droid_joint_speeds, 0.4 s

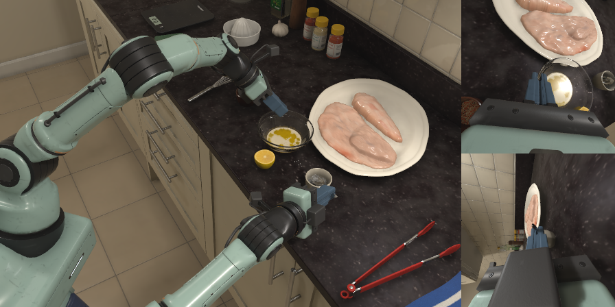R joints -4 103 94 54 74 -25 -120, 580 325 976, 47 85 -25, 19 -37 -91, 1. L joints 0 42 -77 89 91 56 98, 433 581 970, 66 13 -74, 36 -92 16, 5. Torso joints 340. Camera 551 -339 1722, -19 68 -70, 96 26 0

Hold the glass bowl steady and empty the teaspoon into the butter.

[0.09, 0.11, 0.21, 0.02, 0.42, 0.12, -0.28, 1.00, 0.00, 0.00, 0.00, 0.00, 0.00, 0.00, 0.00, 1.00, 0.000]
